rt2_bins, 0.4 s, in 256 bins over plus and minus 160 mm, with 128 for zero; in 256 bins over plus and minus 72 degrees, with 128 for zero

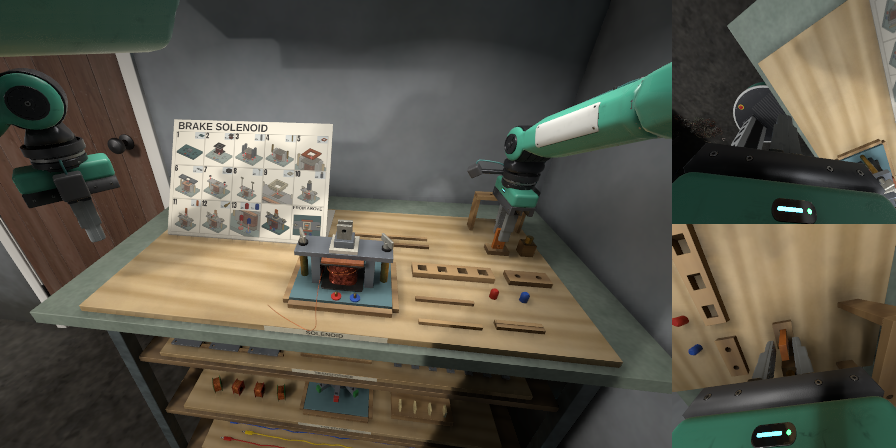R 531 -599 70, 0 0 -100, 99 -15 0, 25. L 377 193 179, 1 0 -100, 64 -77 1, 0. Base. Camera -66 -195 448, 86 -2 -50, -3 -100 0

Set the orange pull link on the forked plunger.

0 128 128 132 128 128 128 255 128 128 128 128 128 128 255 128 128 128
